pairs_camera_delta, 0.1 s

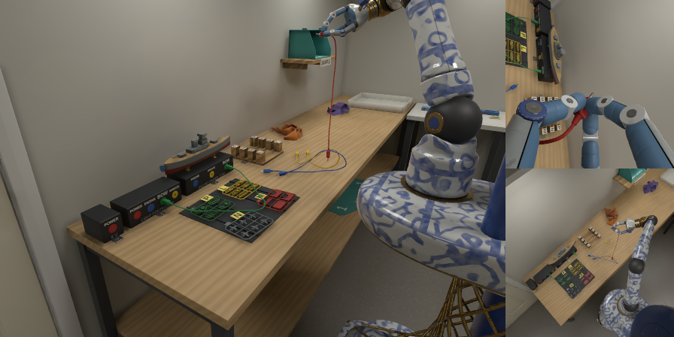R 247 -468 1084, -91 41 3, -32 -75 58, 4, tips 0 -13 146, 2 1 145, -12 8 146. Base. Camera 514, 0 -91 -41

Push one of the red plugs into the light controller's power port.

position x=+0 y=-21 z=-7 rotation rx=+0.0 ry=-0.2 rz=+0.4 grip=-4 thumb thumb_x=+0 thumb_y=+8 thumb_z=-4 index index_x=-8 index_y=-4 index_z=-5 middle middle_x=+9 middle_y=-7 middle_z=-6 | base forward=+0 left=+0 turn_left=+0.0
